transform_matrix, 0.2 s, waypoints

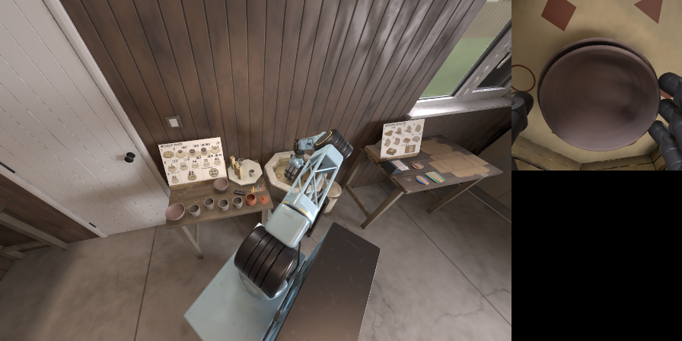R 313 -792 40, 0 -1 -100, 17 99 -1, 137, tips 0 -82 176, 30 73 178, 0 78 178, -30 74 178. Base. Head -52 46. Camera -11 139 1032, 42 -55 -72, -79 -61 0
matrix: -0.986 0.167 0.000 0.313 0.167 0.986 -0.014 -0.792 -0.002 -0.014 -1.000 0.040; gripper: 0.137; thumb: 0.000 -0.082 0.176; index: 0.030 0.073 0.178; middle: 0.000 0.078 0.178; ring: -0.030 0.074 0.178
base: 0.000 0.000 0.000
head: -0.913 0.803

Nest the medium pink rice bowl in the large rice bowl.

matrix: -0.986 0.167 0.000 0.313 0.167 0.986 -0.014 -0.792 -0.003 -0.013 -1.000 0.041; gripper: 0.147; thumb: 0.000 -0.085 0.176; index: 0.030 0.082 0.178; middle: 0.000 0.085 0.178; ring: -0.030 0.081 0.178
